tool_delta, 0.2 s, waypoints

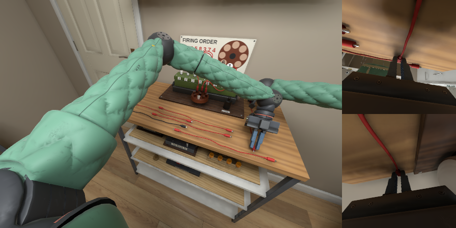R 524 446 681, 27 75 60, -91 0 41, 10. L 359 446 322, -28 75 -59, 91 0 -42, 11. Base. Camera 1304, 0 64 77, 100 1 0

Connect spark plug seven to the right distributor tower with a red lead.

R495495494502502503490 L494495496501502501490 B500500500
